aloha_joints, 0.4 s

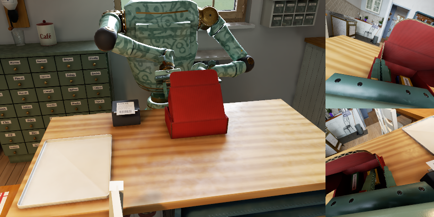R joints 97 10 -116 121 69 -124 172, 472 -24 139, 84 -5 -54, -11 -99 -8, 25. L joints 32 42 -70 130 -15 -97 117, 473 170 128, 99 7 -14, 8 -99 8, 2. Torso joints 320. Base. Camera 1466 -201 593, -88 13 -45, 15 99 -2
[0.554, 0.740, -1.226, 2.261, -0.263, -1.686, 2.050, 0.02, 1.697, 0.166, -2.023, 2.113, 1.205, -2.157, 3.003, 0.22, 0.320, 0.000, 0.000, 0.000]

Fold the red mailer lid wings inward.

[0.552, 0.741, -1.233, 2.256, -0.277, -1.679, 2.059, 0.00, 1.667, 0.175, -2.004, 2.122, 1.204, -2.199, 3.012, 0.22, 0.321, 0.000, 0.000, 0.000]
